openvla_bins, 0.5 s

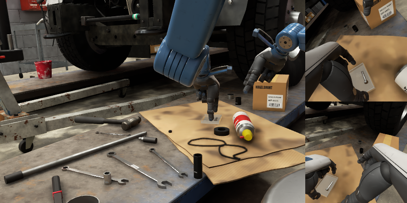R 396 -68 1258, -44 82 37, 28 -26 92, 91, tips 22 -10 176, 21 143 178, 9 62 106, -14 57 94, -30 55 85. L 269 47 1325, 11 97 23, -33 25 -91, 67, tips 21 -7 176, 21 -128 178, 9 -62 95, -14 -59 85, -31 -57 77. Camera 426, -5 -97 -24

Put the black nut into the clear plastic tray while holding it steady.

116 140 134 133 130 148 171 128 128 128 128 128 128 128 128 128 128 128 128 128 128 128 89 92 94 134 146 137 140 128 131 128 128 125 128 128 128 135 128 129 134 127 128 131
